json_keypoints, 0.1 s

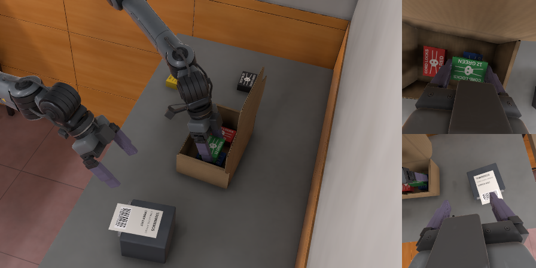R 441 -260 176, 65 0 -76, 0 -100 0, 94. L 604 -22 55, 34 -3 -94, -8 -100 0, 74. Camera 787 -932 1092, -16 66 -73, 95 30 6
{"right": {"points": [364.0, -260.2, 267.7, 441.4, -203.1, 176.0, 441.6, -317.1, 176.0]}, "left": {"points": [563.5, -18.3, 167.6, 600.4, -68.7, 54.9, 607.9, 25.1, 54.6]}}

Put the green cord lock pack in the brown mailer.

{"right": {"points": [364.3, -260.1, 267.7, 441.6, -203.0, 176.0, 441.8, -317.0, 176.0]}, "left": {"points": [563.6, -18.4, 159.6, 600.0, -73.7, 46.9, 608.3, 30.1, 46.7]}}
